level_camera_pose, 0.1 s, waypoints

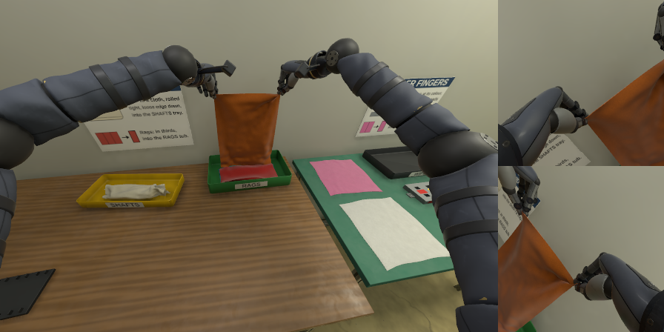R 120 157 639, -19 86 47, -53 -50 69, 0, tips 14 44 124, 22 52 126, 4 49 125, -12 47 122, -28 49 109. L -120 156 603, 6 84 54, -1 54 -84, 0, tips 14 -43 125, 22 -50 126, 4 -47 124, -12 -47 122, -28 -49 109. Base. Head -3 38. Camera 1379, 0 62 79, 100 0 0
R530539410481586547447450569000t500500500i500500500m500500500r500500500l500500500 L470539401506584554499554416000t500500500i500500500m500500500r500500500l500500500 B500500500 E500500

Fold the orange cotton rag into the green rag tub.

R531541407480585549448449569000t503514494i499489496m500496498r500501500 L470541398507583556498556417000t502484494i498511496m500503499 E502496
